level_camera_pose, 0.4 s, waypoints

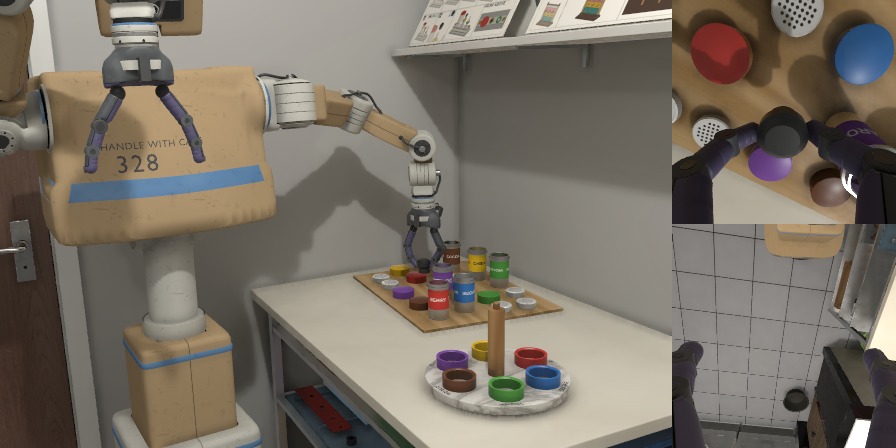R -264 100 962, 0 100 0, 88 0 48, 126, tips 0 -74 146, 0 74 147. L 209 487 1767, 0 100 1, 80 0 -60, 33, tips 0 24 145, 0 -25 146. Base. Camera 568, -1 21 98, 100 4 0
R434525491500600500588500548126t500500500i500500500 L552622692500600501580500440033t500500500i500500500 B500500500

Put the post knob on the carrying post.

L541611674500600500568500427018t500472487i500542478
